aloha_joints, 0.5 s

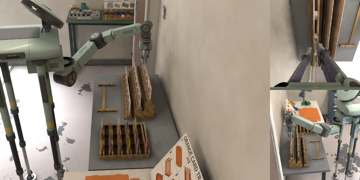R joints -50 109 73 75 75 111 69, 774 95 235, 0 0 -100, -99 17 0, 16. Torso joints 608. Base. Camera 222 -1566 1108, 24 81 -54, 97 -26 4
[-0.868, 1.903, 1.274, 1.307, 1.311, 1.930, 1.204, 0.13, 0.608, 0.000, 0.000, 0.000]

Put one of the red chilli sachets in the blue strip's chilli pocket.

[-0.770, 1.949, 1.246, 1.421, 1.224, 1.927, 0.963, 0.13, 0.608, 0.000, 0.000, 0.000]
